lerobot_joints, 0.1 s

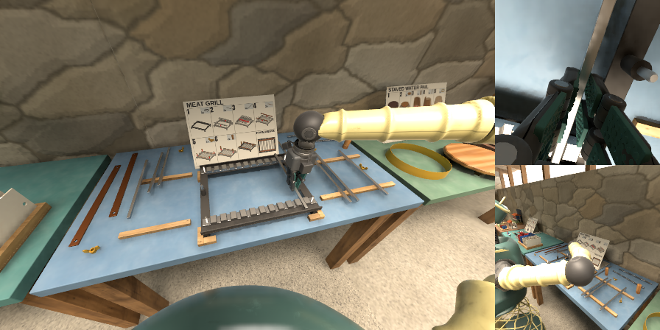R joints 124 53 63 130 -75 -78 -121, 556 -181 73, 2 0 -100, 21 -98 0, 10. Torso joints 465. Base. Head -1 41. Camera 135 -2 523, 76 -1 -65, -2 -100 0
{"j1.pos": 124.0, "j2.pos": 52.8, "j3.pos": 63.2, "j4.pos": 129.9, "j5.pos": -74.9, "j6.pos": -77.9, "j7.pos": -121.3, "grip.pos": 9, "t1.pos": 465.1, "forward.pos": 0.0, "left.pos": 0.0, "turn_left.pos": 0.0, "pan.pos": -1.0, "tilt.pos": 40.5}

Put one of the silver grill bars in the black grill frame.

{"j1.pos": 123.9, "j2.pos": 52.7, "j3.pos": 63.1, "j4.pos": 129.9, "j5.pos": -74.5, "j6.pos": -78.1, "j7.pos": -121.2, "grip.pos": 0, "t1.pos": 464.9, "forward.pos": 0.0, "left.pos": 0.0, "turn_left.pos": 0.0, "pan.pos": -1.0, "tilt.pos": 40.5}
